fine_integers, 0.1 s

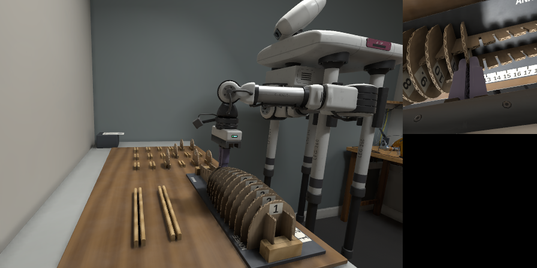R 593 246 94, 1 0 -100, 1 -100 0, 3. Base. Camera 842 786 286, -31 -94 -16, -95 30 5
59262,24616,9372,31388,120,182,270,0,0,0

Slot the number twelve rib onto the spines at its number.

59267,24619,9266,31378,119,191,0,2,-13,-6
